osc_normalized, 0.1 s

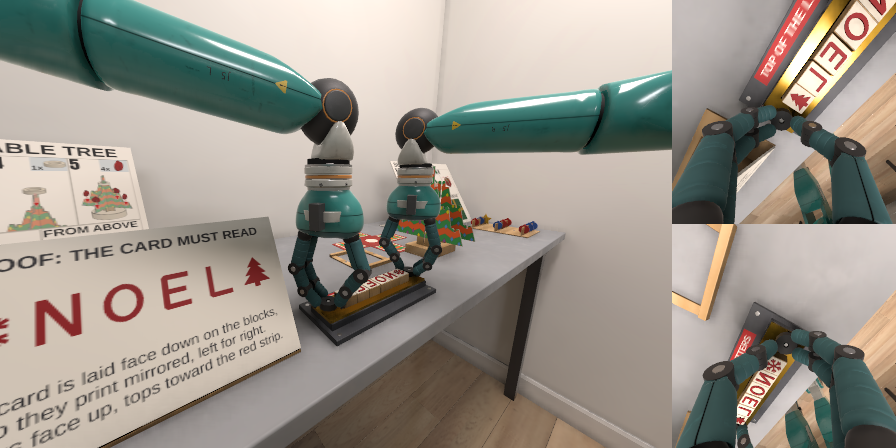R 550 -239 45, 0 0 -100, -55 -83 0, 15, tips 0 -16 145, 12 16 147, -12 16 146. L 471 -73 44, 0 0 -100, -56 -83 0, 15, tips 0 16 145, 12 -16 146, -12 -16 146. Base. Camera 190 -20 206, 96 -21 -21, -21 -98 0

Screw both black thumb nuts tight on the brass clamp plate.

[0.000, 0.001, -0.005, 0.000, 0.000, -0.028, 1.00, 0.000, -0.012, 0.008, 0.000, 0.006, 0.005, 0.000, 0.012, 0.005, 0.001, 0.000, -0.007, 0.000, -0.002, -0.028, 1.00, 0.000, 0.010, 0.007, 0.000, -0.011, 0.003, 0.000, -0.004, 0.008, 0.000, 0.000, 0.000]
